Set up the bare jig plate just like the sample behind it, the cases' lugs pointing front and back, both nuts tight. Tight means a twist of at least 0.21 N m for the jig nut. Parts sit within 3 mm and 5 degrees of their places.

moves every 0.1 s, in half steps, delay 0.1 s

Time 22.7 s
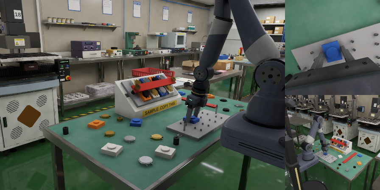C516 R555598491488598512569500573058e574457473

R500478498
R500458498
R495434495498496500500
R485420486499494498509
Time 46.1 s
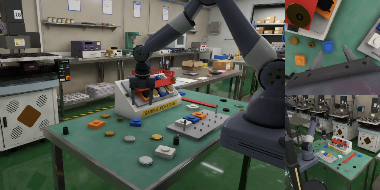C516 R492582486501600508600500495067e551468460

R494552501501510502500
R502532500
R504516501500500500500
R502506500
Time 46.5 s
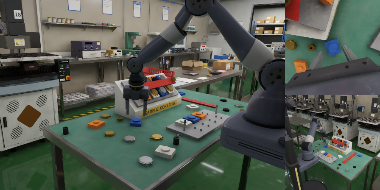C516 R490592485501600509599500488067e547472461

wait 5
R504498501
hold
hold
hold
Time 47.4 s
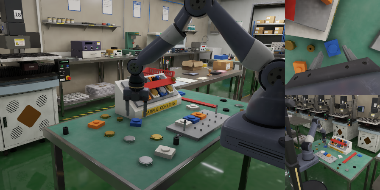C516 R490593486501600509599500489067e546473461

R504518501
R506536501
R504542501
R502536500
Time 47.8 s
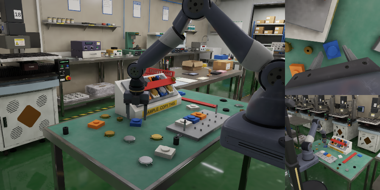C516 R491599486501600509599500489067e544476462

R502522500
R502506500
hold
R502498499500500500472
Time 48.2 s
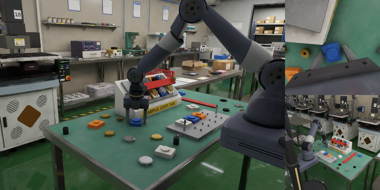C516 R491602486501600509599500489067e542478463

hold
hold
hold
hold
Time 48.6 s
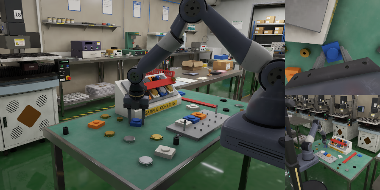C516 R491602486501600509599500489050e542478463

hold
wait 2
R502476500
R502452500
R504430501
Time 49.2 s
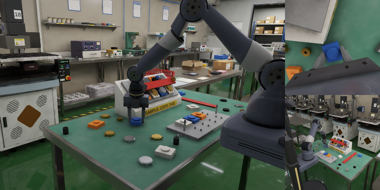C516 R490599486501600509599500489050e543477462

R506420499
R516414504500492500500
R531414509500482500500
R559432518500476500500
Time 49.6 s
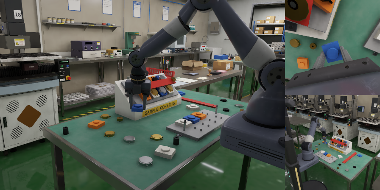C516 R492582486501600509600500493050e551468460

R587456525500472500500
R606478531500472500500
R615492536500472500500
R617498536500470500500
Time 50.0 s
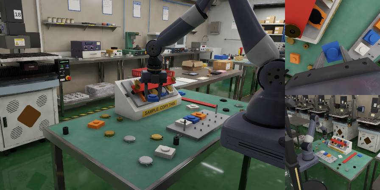C516 R511574492498600509599501513050e565456460

R617498536500470498500
R616498538500470498500
R616500540500470498500
R614500540500470498500
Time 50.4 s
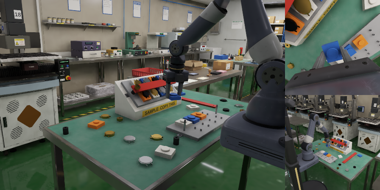C516 R536574501496600508594501535050e580450462

R614500540500470500500
R614506540500472500500
R612516539500472498500
R604532537500470498500
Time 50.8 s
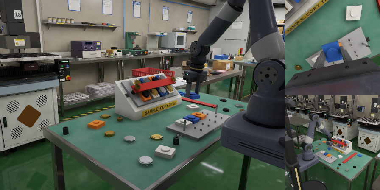C516 R561575510494600507584501555050e591447465

R593548532502472499500
R564562524502476499500
R536566513500480498500
R515554506500488498500
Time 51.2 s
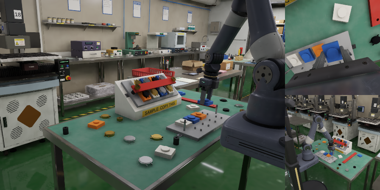C516 R577586516493600506571500570050e596450475

R503534503
R500518500
R500508500
hold
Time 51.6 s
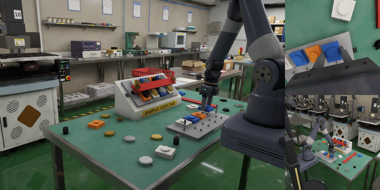C516 R579593516494600506569500573050e594455484

hold
hold
hold
R500500500
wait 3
R499508498
R499516498
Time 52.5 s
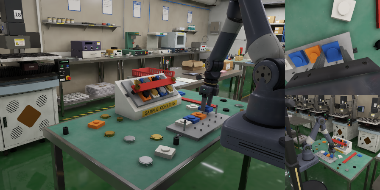C516 R578594516494600507569500573050e594456484

R499518498
R500516500
R500514500500498500500
R500512500
